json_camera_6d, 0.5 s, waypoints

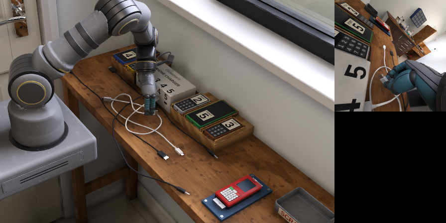R -53 -4 1433, -5 83 56, 5 56 -83, 2, tips 13 34 103, 19 49 105, 4 49 105. Base. Camera 1689, 5 -80 -60
{"arm": {"position": [-0.053, -0.004, 1.433], "rotation": [0.998, 0.012, 0.064, 0.046, 0.559, -0.828], "gripper": 0.002, "thumb": [0.013, 0.034, 0.103], "index": [0.019, 0.049, 0.105], "middle": [0.004, 0.049, 0.105]}, "base": [0.000, 0.000, 0.000]}

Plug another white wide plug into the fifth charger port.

{"arm": {"position": [-0.054, 0.007, 1.442], "rotation": [0.998, 0.008, 0.067, 0.059, 0.370, -0.927], "gripper": 0.000, "thumb": [0.017, 0.060, 0.088], "index": [0.016, 0.029, 0.094], "middle": [0.004, 0.038, 0.099]}, "base": [0.000, 0.000, 0.000]}
